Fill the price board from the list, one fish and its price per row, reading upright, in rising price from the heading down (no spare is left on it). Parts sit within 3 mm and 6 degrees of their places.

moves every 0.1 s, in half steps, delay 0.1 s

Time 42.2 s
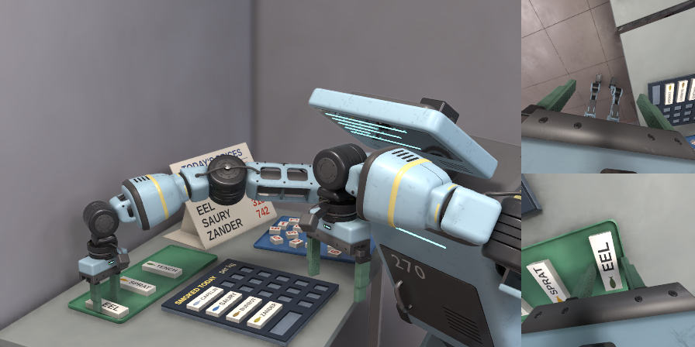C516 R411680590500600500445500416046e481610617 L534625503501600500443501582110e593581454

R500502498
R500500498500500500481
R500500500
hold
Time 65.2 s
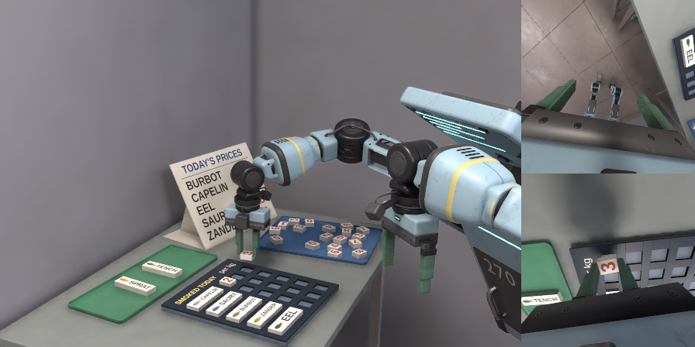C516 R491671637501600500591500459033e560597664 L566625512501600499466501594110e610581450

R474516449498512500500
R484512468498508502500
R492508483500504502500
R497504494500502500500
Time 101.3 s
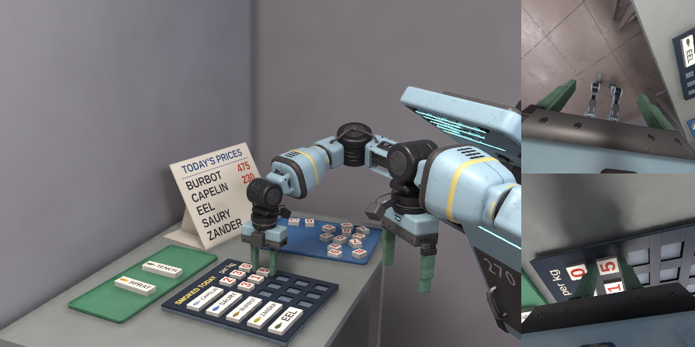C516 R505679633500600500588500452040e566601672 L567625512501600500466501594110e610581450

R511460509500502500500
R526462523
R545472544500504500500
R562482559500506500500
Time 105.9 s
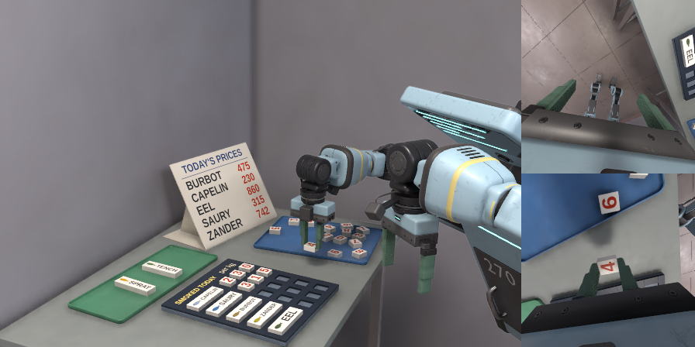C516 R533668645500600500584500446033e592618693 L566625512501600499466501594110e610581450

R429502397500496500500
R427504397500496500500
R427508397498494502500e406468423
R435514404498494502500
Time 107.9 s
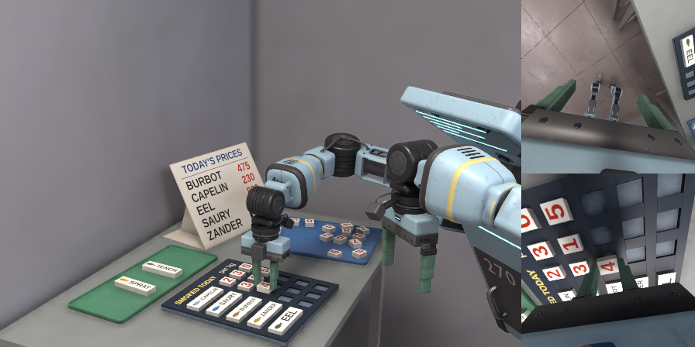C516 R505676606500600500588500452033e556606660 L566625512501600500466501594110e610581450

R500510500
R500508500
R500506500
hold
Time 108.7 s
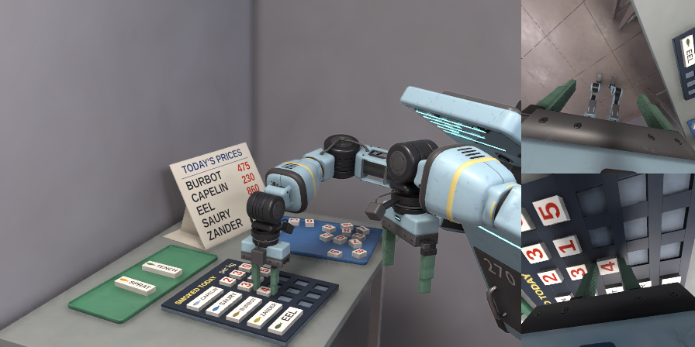C516 R505679606500600500588500452040e555606660 L566625512501600500466501594110e610581450

hold
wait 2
R500484500
R502468502
R513460514500496500500
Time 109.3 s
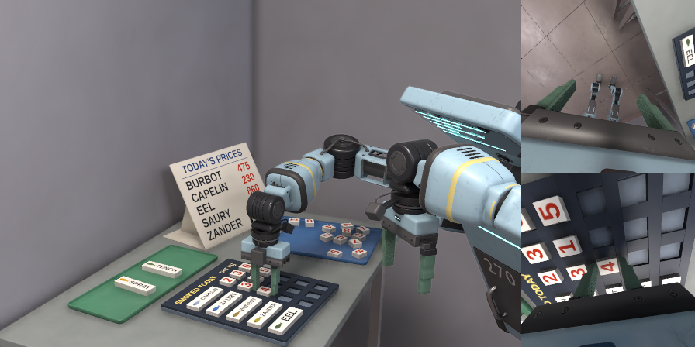C516 R505676606500600500588500452040e556605661 L566625512501600500466501594110e610581450

R525460529500492500500
R542470553502486500500e543504559
R558482573502480500500
R570490589500476500500
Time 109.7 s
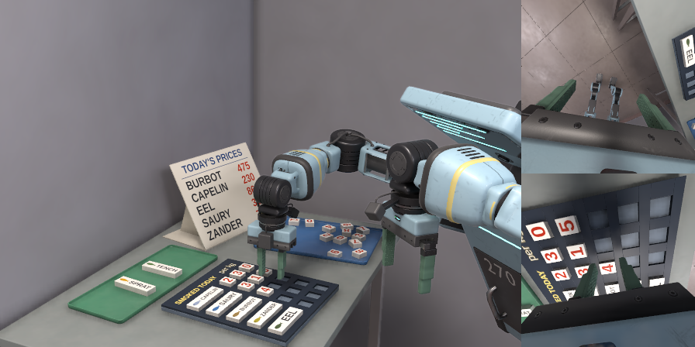C516 R512669614500600500591500459040e565605673 L566625512501600500466501594110e610581450

R580492596500472500500
R583498600500472498500
R583500600500472498500
R583500600500472498500
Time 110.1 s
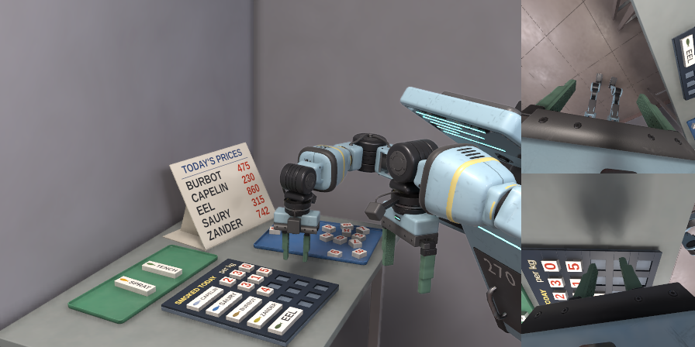C516 R529668635499600500598500479040e587615691 L567625512501600500466501594110e610581450

R583500600502472498500e615562548
R583502600502472500500
R583502602502472500500
R581504602500472498500e622552510
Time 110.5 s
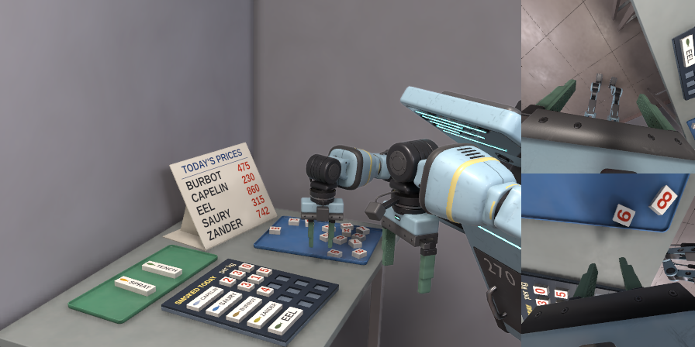C516 R548668656499600500600501500040e614629699 L566625512501600500466501594110e610581450

R581510600500472498500e621516502
R576514593502474498500e615498497
R567516582502478500500e600500489
R553520567500482500500e576508487
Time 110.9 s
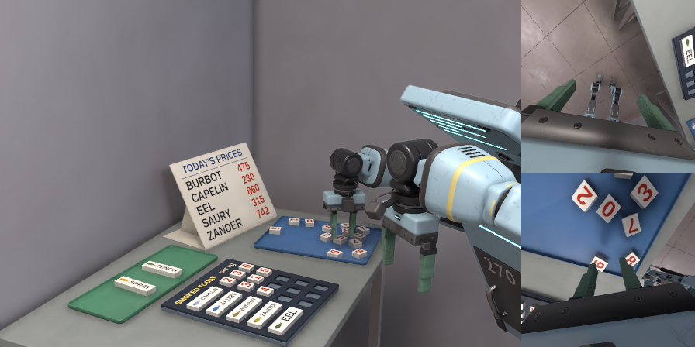C516 R565670677500600500598500520040e639632698 L567625512501600500466501594110e610581450

R539518549500486500500e554506488
R525516531502492498500
R514510518502496500500
hold
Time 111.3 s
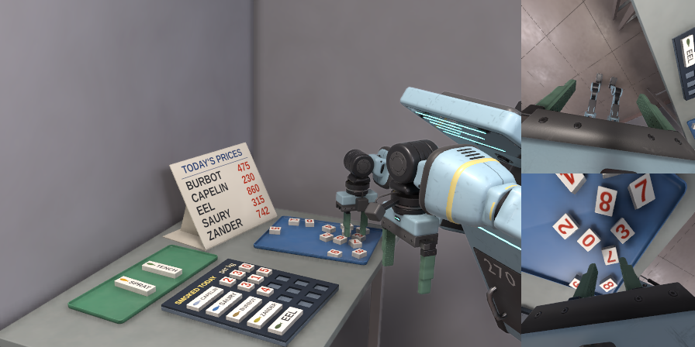C516 R573674686500600500596500529040e647633696 L567625512501600500466501594110e610581450

hold
hold
hold
hold
R500512502
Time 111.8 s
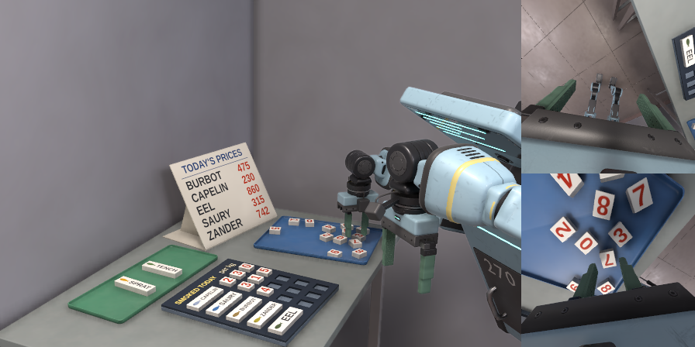C516 R573674687500600500596500529040e648633696 L566625512501600500466501594110e610581450

R500524504
R500526502
R500522500
R498514500
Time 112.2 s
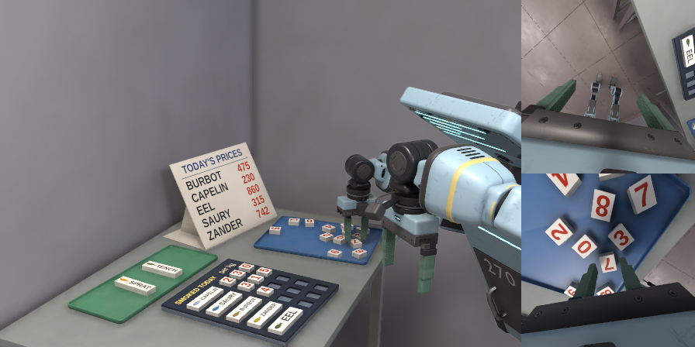C516 R573679687500600500596500529040e648634695 L566625512501600500466501594110e610581450

R498508500
R500504500
hold
hold
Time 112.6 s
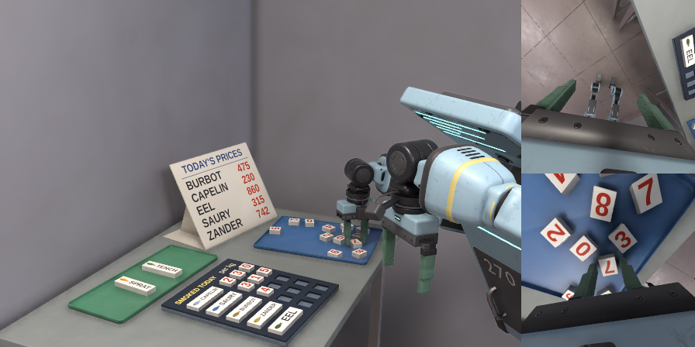C516 R573680687500600500596500529040e649635695 L566625512501600500466501594110e610581450

R500500500500500500481
hold
hold
hold
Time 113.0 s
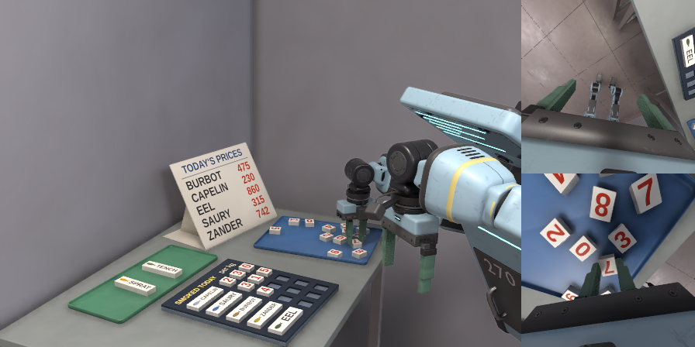C516 R573680687500600500596500529027e649635695 L566625512501600500466501594110e610581450

hold
hold
R500480500
R498462498500502500500
R489454487500512498500
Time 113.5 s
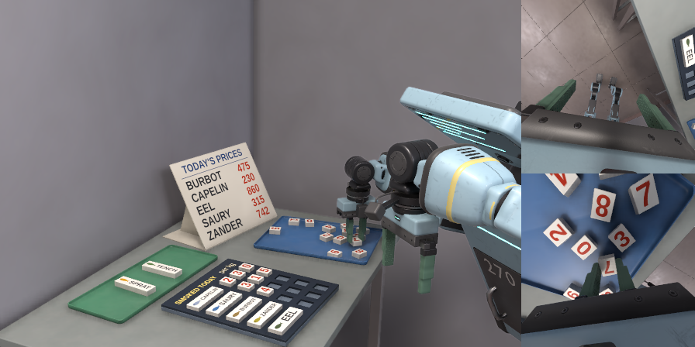C516 R573676687499600500596500529027e648634696 L566625512501600500466501594110e610581450

R477454473500524498500
R461464455500542500500
R447478437498558500500
R438488428498568500500
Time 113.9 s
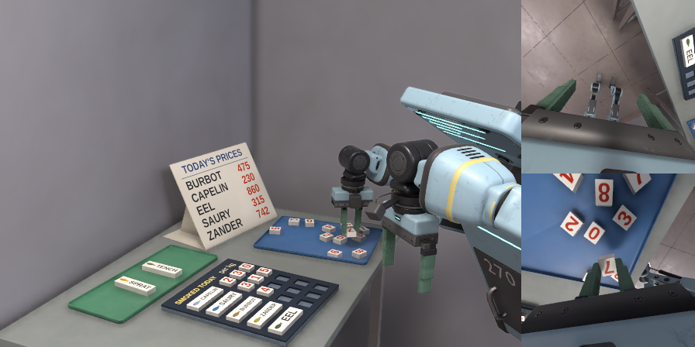C516 R565669678500600500600500499027e636632698 L567625512501600499466501594110e610581450

R432494424500574500500
R431498420500578500500
R429498417498580500500e398462496
R427498415498582502500e393458486
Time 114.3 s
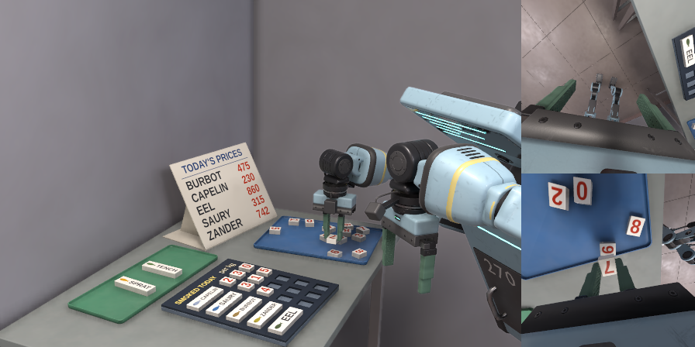C516 R549668660500600500583500445027e614625699 L566625512501600499466501594110e610581450

R428500413500582502500
R426500413500584500500
R426500413498584500500
R426502413498584502500
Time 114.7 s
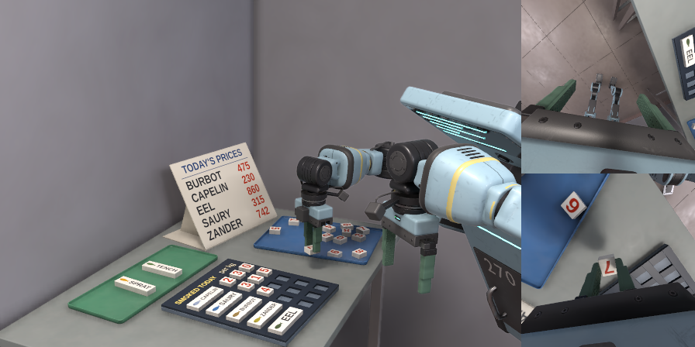C516 R533668641501600500535500406027e590616692 L566625512501600499466501594110e610581450

R426506413500584502500
R429512417500580500500e410474439
R436516426498572500500e423486439
R447520439498560502500e442492447
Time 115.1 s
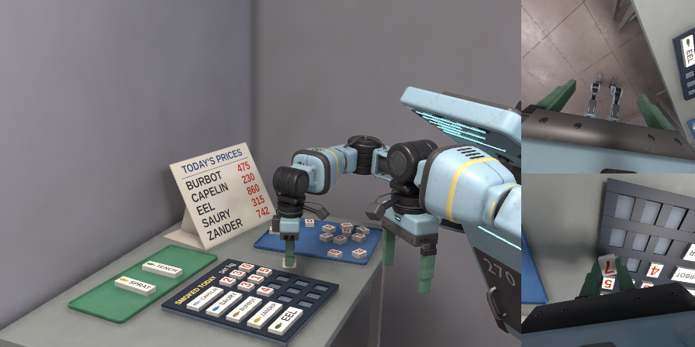C516 R518670624501600500477500403027e570610679 L566625512501600499466501594110e610581450

R459520453500546502500e456494459
R475516471500530502500e473498471
R486510484500518500500e488500484
R493506493500508500500e495504493
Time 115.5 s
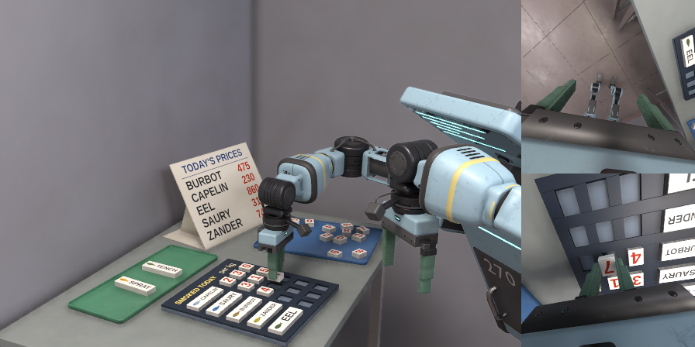C516 R511674616500600500453500412027e563610671 L566625512501600499466501594110e610581450

hold
hold
hold
hold
R500508500500502500500
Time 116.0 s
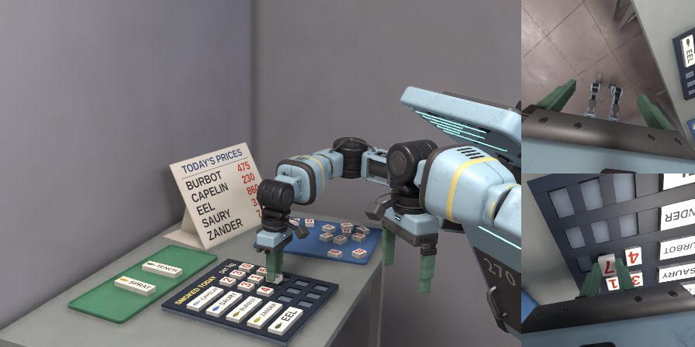C516 R511674616500600500452500412027e563610671 L567625512501600500466501594110e610581450

R500518500
R500518500
R500514500
R500512500e500494500
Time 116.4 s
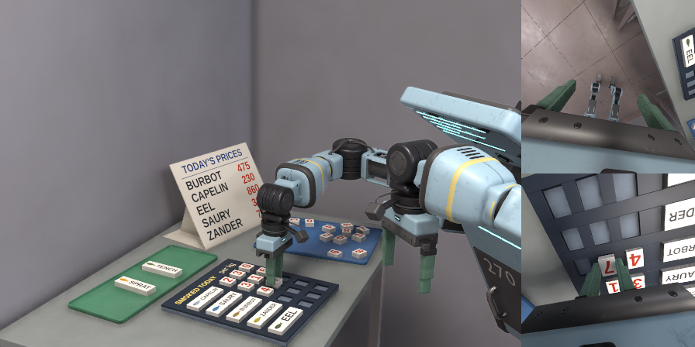C516 R511677616500600500452500413027e563611671 L566625512501600500466501594110e610581450

R500510500e500488500
hold
hold
hold
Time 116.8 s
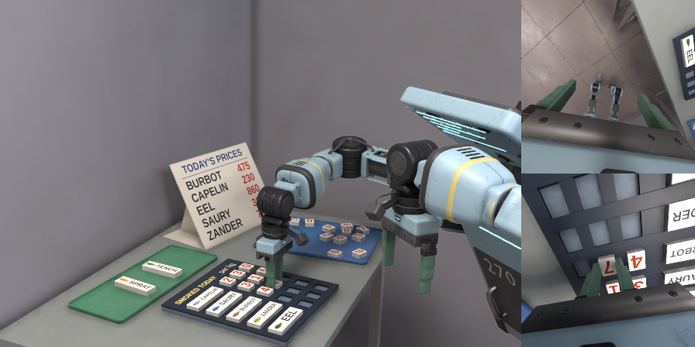C516 R511678616500600500452500412027e562609671 L566625512501600500466501594110e610581450

R500500500500500500510
R500500500500500500507
hold
hold
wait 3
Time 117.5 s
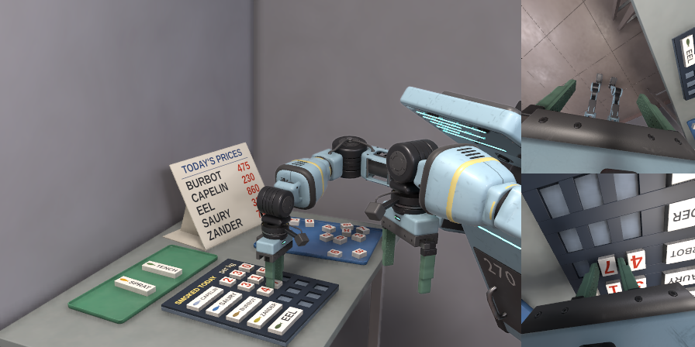C516 R511678616500600500452500412034e562610671 L566625512501600500466501594110e610581450

hold
R500484500
R502468502500502500512
R502460516500506500500
R502462536500512500500
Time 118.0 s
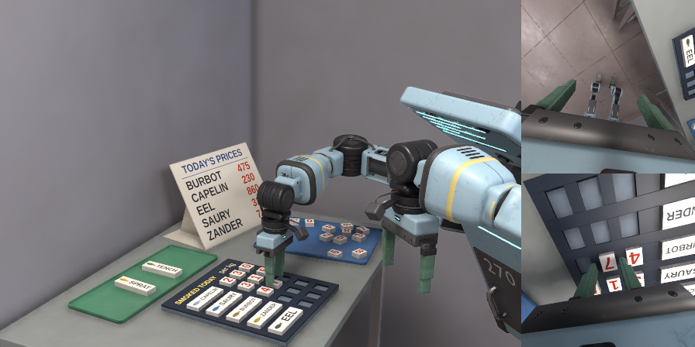C516 R511674616500600500451500413046e563608671 L566625512501600500466501594110e610581450

R501470563500522500500
R500480585500532500500
R502490605500538500500
R503494615500542500500
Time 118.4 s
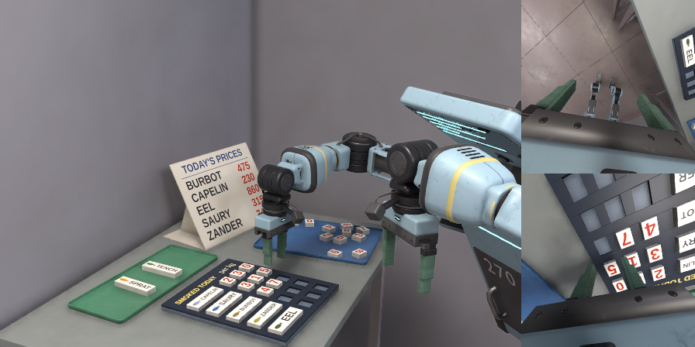C516 R511668635500600500432499427046e573609681 L566625512501600500466501594110e610581450

R504498619500544500500
R502500619500544500500
R502500619502542498500
R503500617502542500500
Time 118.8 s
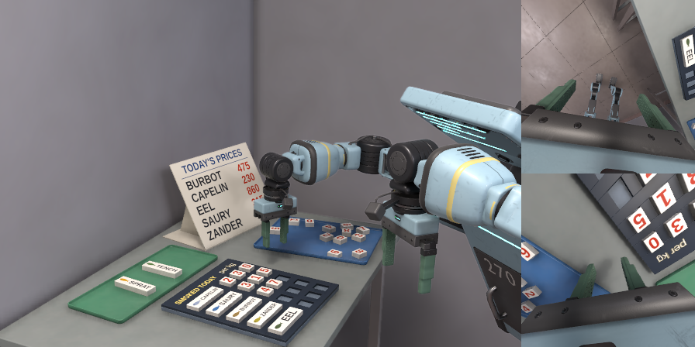C516 R512668661500600500412500453046e583613689 L567625512501600500466501594110e610581450

R502500619500544500500
R504500619500544500500
R505504617502542500500
R503508617502542500500
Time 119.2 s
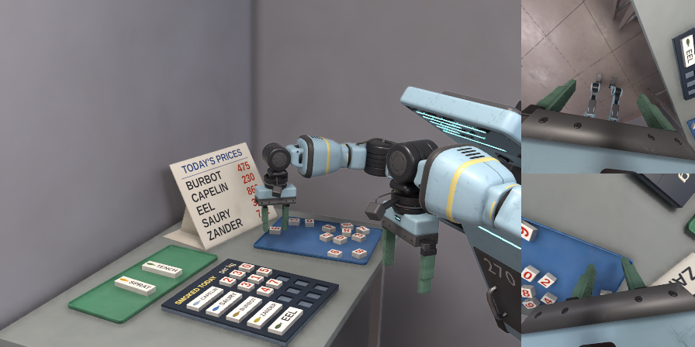C516 R513668687500600500401500484046e590616692 L567625512501600500466501594110e610581450

R501512609500540500500
R501516595500534500500
R499520574502528500500
R500520556502520500500
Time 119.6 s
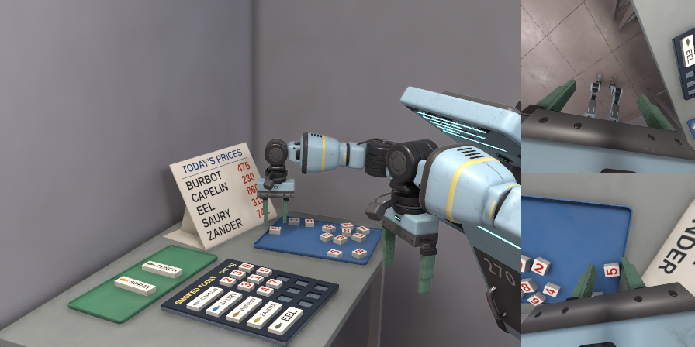C516 R514671706500600499400500508046e589616692 L566625512501600500466501594110e610581450

R498514536502512500500
R498510520502508500500
R499504508
hold
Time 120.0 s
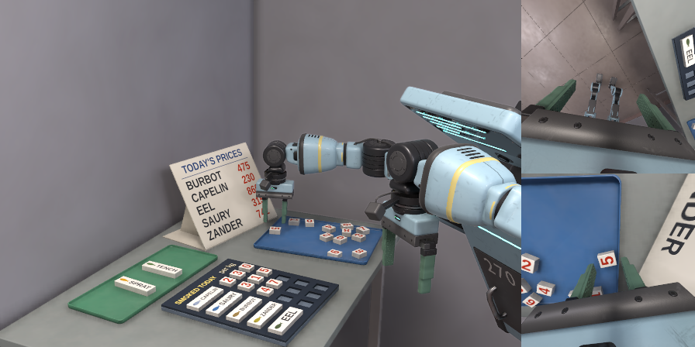C516 R514674713500600500402500518046e587616691 L566625512501600500466501594110e610581450

hold
hold
hold
R502514500500498500500
R504526498
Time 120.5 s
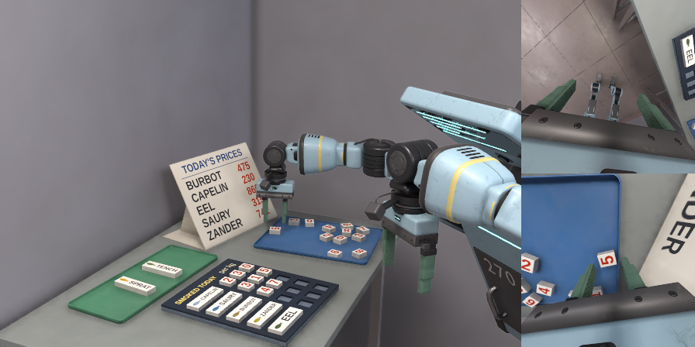C516 R514674713500600500402500517046e587616691 L566625512501600500466501594110e610581450

R502528498
R500524500
R500516500
R500510500
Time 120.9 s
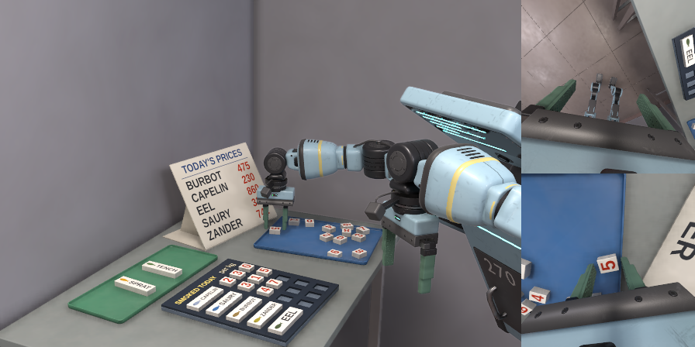C516 R515680713500600500401500517046e587617691 L566625512501600500466501594110e610581450

hold
hold
hold
R500500500500500500481
hold
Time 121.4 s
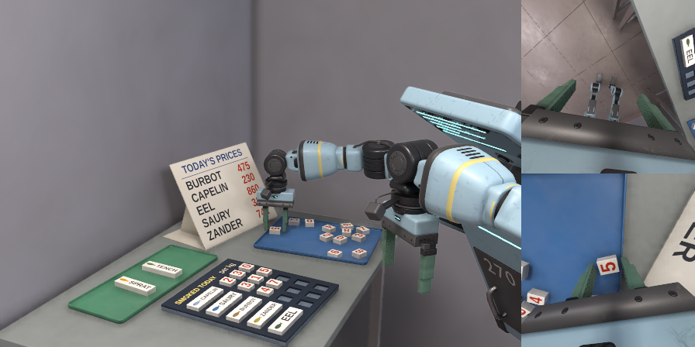C516 R515681713500600500401500517042e587617691 L566625512501600500466501594110e610581450

hold
hold
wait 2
R500480500
R500462498500498500500
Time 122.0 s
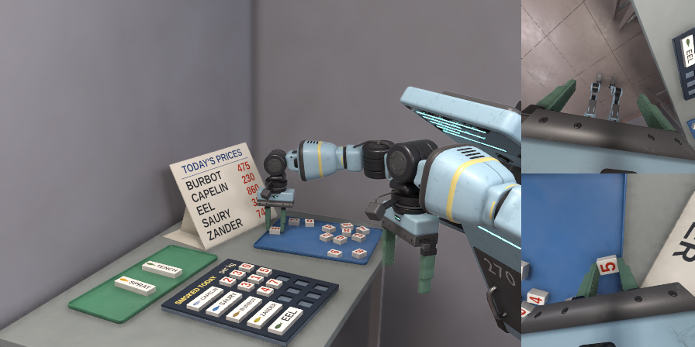C516 R515681713500600500401500517033e587616691 L566625512501600500466501594110e610581450

R502452484500486500500
R502454468500470500500
R502464446500450500500
R503478426500430500500
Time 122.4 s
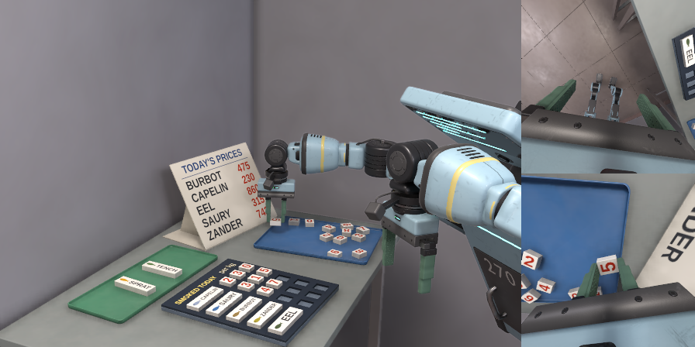C516 R515671708500600500400500500033e590617692 L567625512501600500466501594110e610581450

R503488408500414500500
R504494398500406498500
R504498394500404498500
R502500394498402498500
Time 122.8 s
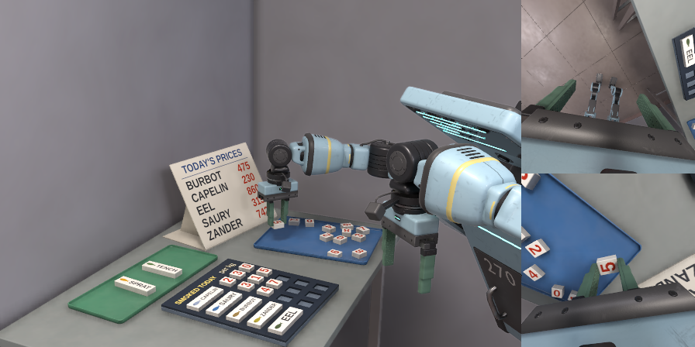C516 R515668688500600501421500439033e591617693 L567625512501600499466501594110e610581450

R504502394498402498500
R504500394498402500500
R502500394498402500500
R502502396500402500500e466480482
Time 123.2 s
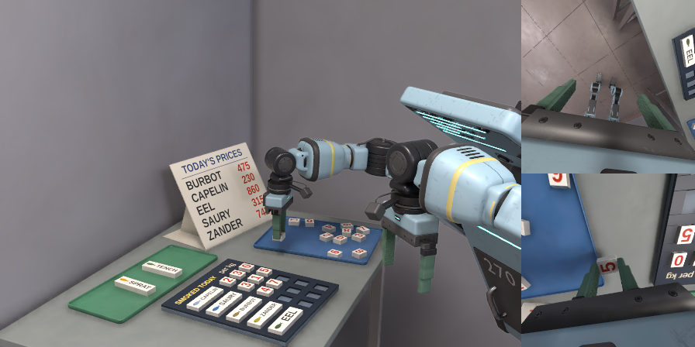C516 R516668664500600500484500401033e586614690 L566625512501600499466501594110e610581450

R504504396500402500500e462482480
R504508396500404500500e459480473
R503512402498410500500e455480469
R502516414498420500500
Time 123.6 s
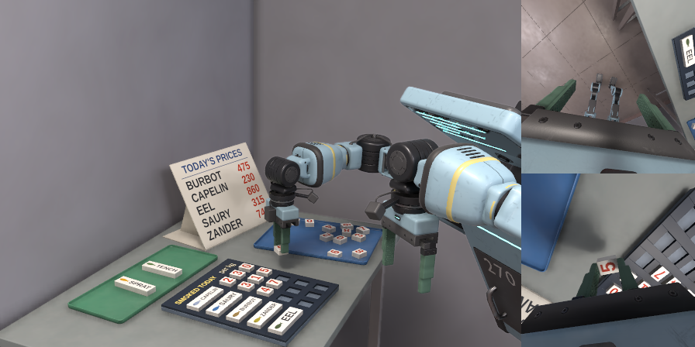C516 R516669642500600501554500416033e578609684 L567625512501600499466501594110e610581450

R502518432500436500500
R502518450500452500500
R500514468498470500500
R500508482500484500500
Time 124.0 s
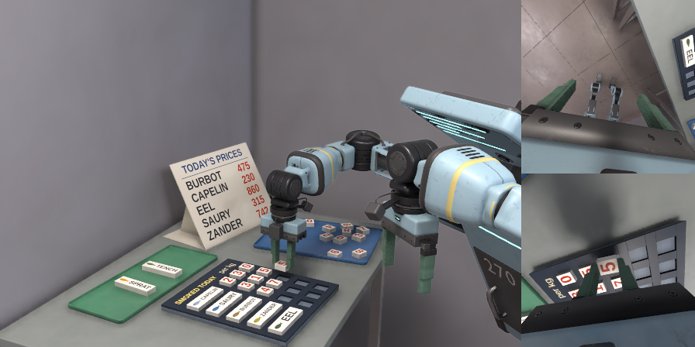C516 R517673628500600500585500447033e571607679 L566625512501600499466501594110e610581450

R501504494500492500500
hold
hold
hold
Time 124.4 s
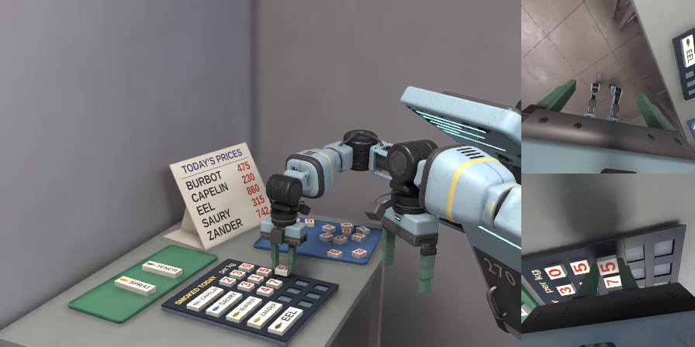C516 R517674626500600500588500452033e571607679 L567625512501600499466501594110e610581450

hold
R500510500
R498520500
R498520500
R500514500
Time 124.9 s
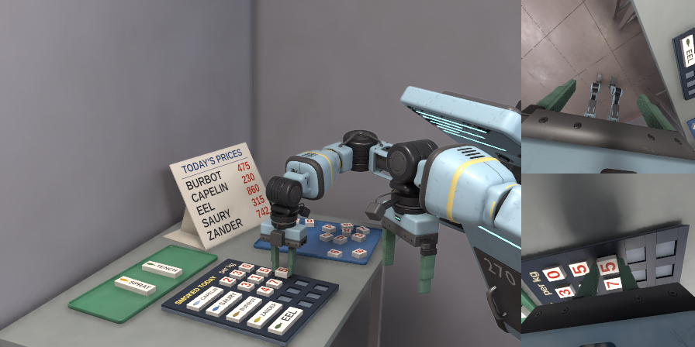C516 R517677626500600500588500452033e570607678 L567625512501600500466501594110e610581450

R502510500
R500510500
hold
hold
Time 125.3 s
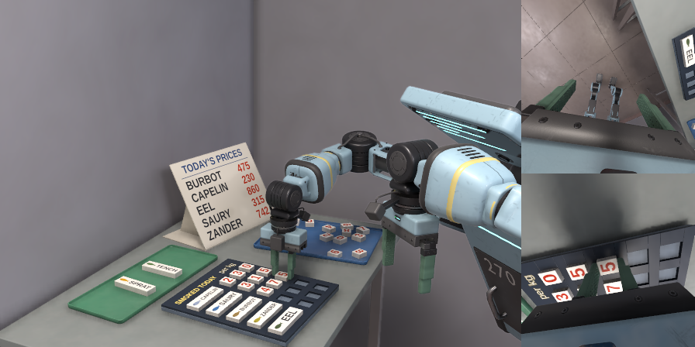C516 R517679626500600500588500452033e570608678 L567625512501600500466501594110e610581450

R500502500500500500510
R500502500500500500507
hold
hold
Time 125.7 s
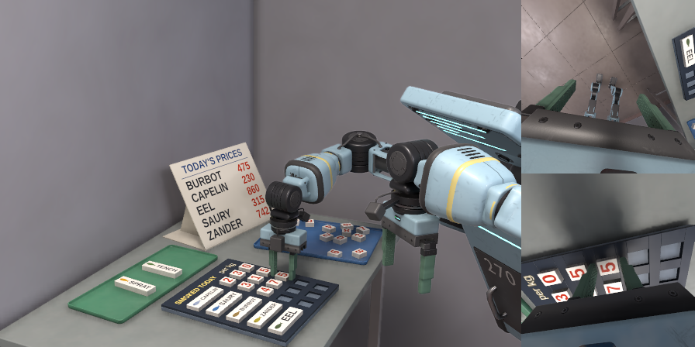C516 R517679626500600500588500452040e570608678 L566625512501600500466501594110e610581450

hold
hold
R500484500
R502468502
R511460513500496500500
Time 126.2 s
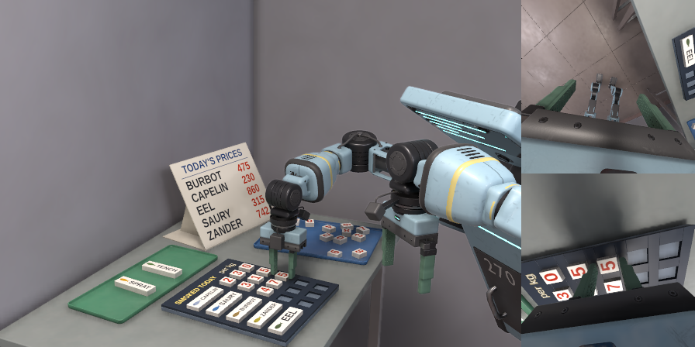C516 R517676627500600500588500452040e571607679 L566625512501600500466501594110e610581450

R521460527500490500500
R537470549500482500500
R550482568500476500500
R563490584500472500500
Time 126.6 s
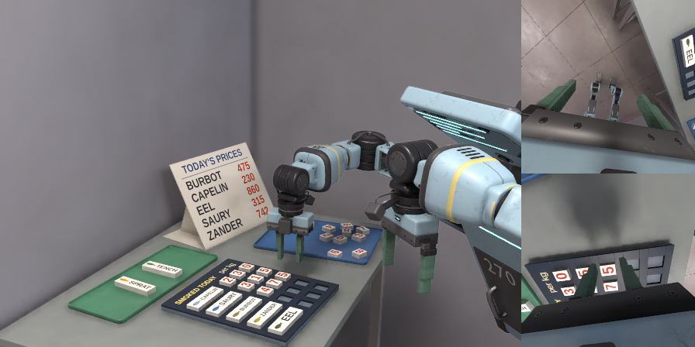C516 R524669636500600500593500463040e581611687 L566625512501600500466501594110e610581450

R568494590500470500500
R570498593502468500500
R570500595502466498500e601568532
R572500595500466498500e602558522
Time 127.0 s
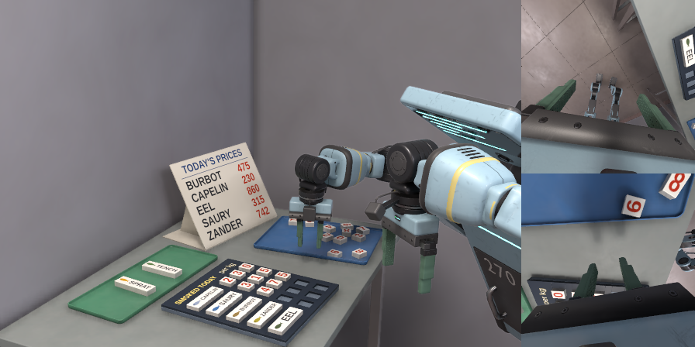C516 R539668656499600500599500487040e603626697 L567625512501600500466501594110e610581450

R572502595500468498500e603552514
R572502593502468500500e600530508
R570502593502468500500e602498506
R570500595502466498500e598486501
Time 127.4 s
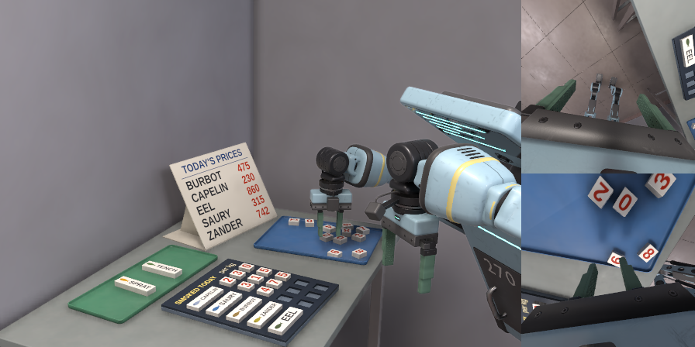C516 R555668677500600500599500511040e626632699 L566625512501600500466501594110e610581450

R570498595500466500500e589494494
R570504595500468500500
R570508593502468500500
R563512586502470500500
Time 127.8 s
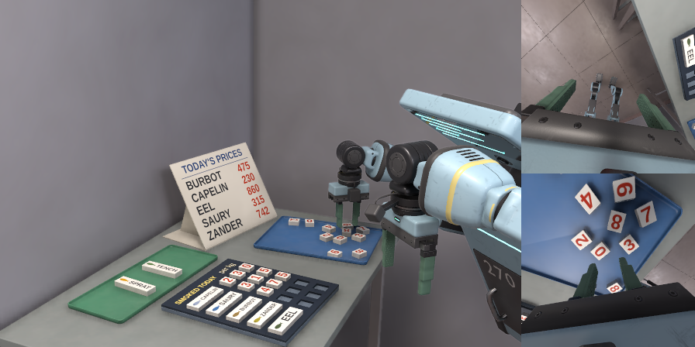C516 R571669697499600500594501535040e645633697 L566625512500600500466500594110e610581450

R558520575500472500500
R545520560500478500500
R535520546502484500500
R521516529502490498500
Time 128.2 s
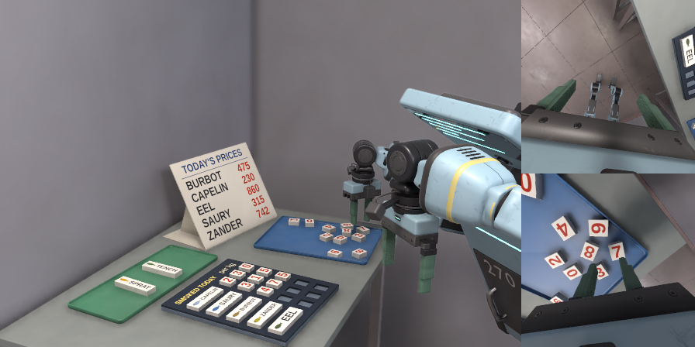C516 R581673711499600500586501550040e654635694 L566625512501600500466501594110e610581450

R510510515500494498500
R503504506
R502502502
hold
